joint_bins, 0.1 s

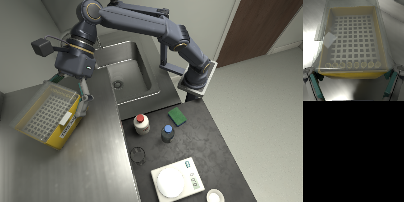R joints 18 31 -35 32 -123 -74 -38, 669 -202 551, 85 7 -52, 8 -100 0, 84. Camera 731 85 910, -42 -26 -87, -46 89 -4

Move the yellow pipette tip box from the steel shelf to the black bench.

128 127 128 129 128 128 128 209
